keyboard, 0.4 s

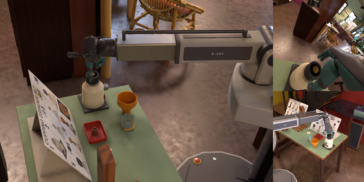R -142 949 1250, -1 100 0, 7 0 100, 81, tips 15 0 122, 24 95 122, 6 96 123, -8 31 76, -18 32 69. Camera 1132, 4 64 77, 100 -6 0

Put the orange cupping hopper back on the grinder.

> d29 r19 s13 e2 z12 thumb 0 -5 0 index 0 5 -2 middle 0 5 0 ring 0 0 1
